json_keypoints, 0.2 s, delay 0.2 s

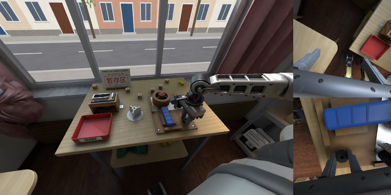R 310 -339 27, 0 -1 -100, 98 -18 0, 29. L 480 302 272, 0 0 -100, 0 -100 0, 110. Base. Head -25 40. Camera 117 -36 425, 70 -32 -64, -42 -91 0
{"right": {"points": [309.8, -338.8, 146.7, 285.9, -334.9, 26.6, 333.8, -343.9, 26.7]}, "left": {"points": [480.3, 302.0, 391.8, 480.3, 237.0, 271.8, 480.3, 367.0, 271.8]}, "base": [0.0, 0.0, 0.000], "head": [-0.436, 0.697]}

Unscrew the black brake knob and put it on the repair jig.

{"right": {"points": [310.4, -339.0, 146.6, 279.2, -333.8, 26.6, 341.9, -345.5, 26.7]}, "left": {"points": [480.3, 302.0, 391.7, 480.3, 237.0, 271.7, 480.3, 367.0, 271.7]}}
